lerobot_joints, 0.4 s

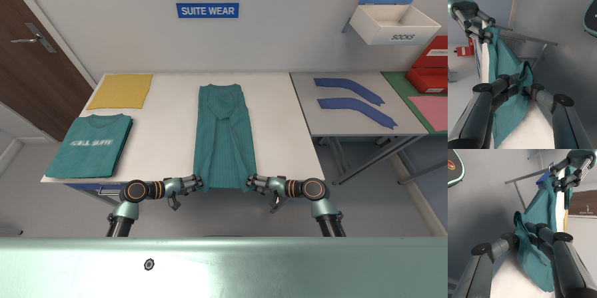R joints -23 13 115 64 -70 -68, 359 -106 827, 29 77 -57, 29 50 82, 4, tips 0 -9 143, 12 11 146, -12 14 147. L joints -24 11 116 62 -69 -68, 358 99 828, 31 -76 -57, -29 49 -82, 3, tips 0 9 143, 12 -9 145, -12 -12 146. Torso joints 733. Base. Head 0 58. Camera 120 0 1480, 53 0 -85, 0 -100 0
{"right_j1.pos": -23.1, "right_j2.pos": 13.0, "right_j3.pos": 115.0, "right_j4.pos": 63.7, "right_j5.pos": -69.5, "right_j6.pos": -68.0, "right_grip.pos": 3, "right_thumb_x.pos": 0.0, "right_thumb_y.pos": -8.7, "right_thumb_z.pos": 143.2, "right_index_x.pos": 11.5, "right_index_y.pos": 10.9, "right_index_z.pos": 145.8, "right_middle_x.pos": -11.5, "right_middle_y.pos": 13.9, "right_middle_z.pos": 146.7, "left_j1.pos": -24.1, "left_j2.pos": 11.0, "left_j3.pos": 116.0, "left_j4.pos": 61.8, "left_j5.pos": -69.1, "left_j6.pos": -67.9, "left_grip.pos": 2, "left_thumb_x.pos": 0.0, "left_thumb_y.pos": 9.3, "left_thumb_z.pos": 143.2, "left_index_x.pos": 11.5, "left_index_y.pos": -9.3, "left_index_z.pos": 145.4, "left_middle_x.pos": -11.5, "left_middle_y.pos": -11.8, "left_middle_z.pos": 146.0, "t1.pos": 732.7, "forward.pos": 0.0, "left.pos": 0.0, "turn_left.pos": 0.0, "pan.pos": 0.0, "tilt.pos": 57.9}

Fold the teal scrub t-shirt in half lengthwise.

{"right_j1.pos": -27.2, "right_j2.pos": 15.9, "right_j3.pos": 121.9, "right_j4.pos": 64.9, "right_j5.pos": -68.8, "right_j6.pos": -56.8, "right_grip.pos": 0, "right_thumb_x.pos": 0.0, "right_thumb_y.pos": 2.2, "right_thumb_z.pos": 138.2, "right_index_x.pos": 11.5, "right_index_y.pos": 1.0, "right_index_z.pos": 141.7, "right_middle_x.pos": -11.5, "right_middle_y.pos": 0.7, "right_middle_z.pos": 141.6, "left_j1.pos": -28.0, "left_j2.pos": 13.5, "left_j3.pos": 122.7, "left_j4.pos": 62.8, "left_j5.pos": -68.9, "left_j6.pos": -56.8, "left_grip.pos": 0, "left_thumb_x.pos": 0.0, "left_thumb_y.pos": -1.6, "left_thumb_z.pos": 138.2, "left_index_x.pos": 11.5, "left_index_y.pos": -1.2, "left_index_z.pos": 141.8, "left_middle_x.pos": -11.5, "left_middle_y.pos": 0.0, "left_middle_z.pos": 141.0, "t1.pos": 732.7, "forward.pos": 0.2, "left.pos": 0.1, "turn_left.pos": 0.0, "pan.pos": -0.1, "tilt.pos": 57.9}
